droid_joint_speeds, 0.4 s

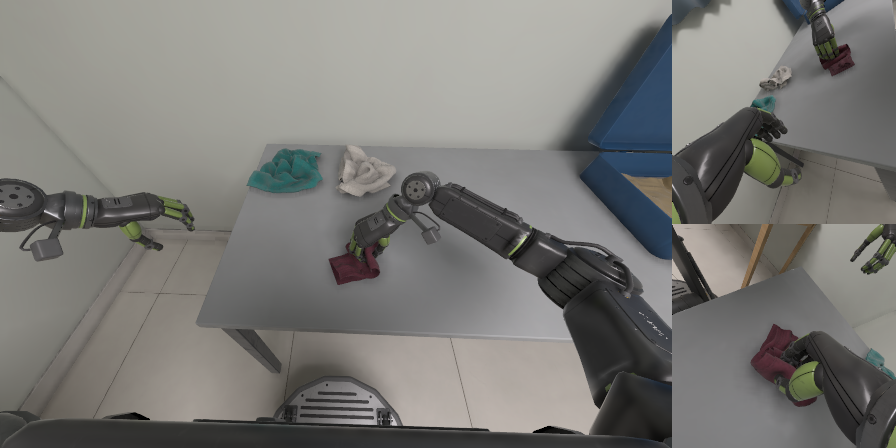R joints 58 33 -67 89 90 -75 -56, 446 -78 793, 2 -8 -100, -23 97 -8, 11, tips 16 38 122, 21 64 125, 4 65 124, -12 61 122, -27 62 110. L joints 49 91 -60 104 128 -45 -57, 419 373 899, 12 -16 -98, -63 75 -20, 60, tips 15 -10 125, 21 -84 126, 4 -84 125, -12 -85 121, -28 -87 109. Torso joints 367. Base. Head 1 50. Camera 99 4 1332, 64 2 -77, 3 -100 0

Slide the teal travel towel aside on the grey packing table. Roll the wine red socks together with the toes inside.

[0.20, -0.16, -0.20, 0.09, -0.32, -0.22, 0.36, 1.00, 0.000, 0.000, 0.000, 0.000, 0.000, 0.000, 0.000, 0.000, 0.000, 0.000, 0.000, 0.000, 0.000, 0.000, 0.000, 0.00, 0.00, 0.00, 0.00, 0.00, 0.00, 0.00, 0.37, 0.000, 0.000, 0.000, 0.000, 0.000, 0.000, 0.000, 0.000, 0.000, 0.000, 0.000, 0.000, 0.000, 0.000, 0.000, 0.000, 0.000, 0.000, 0.000, 0.00, 0.00]
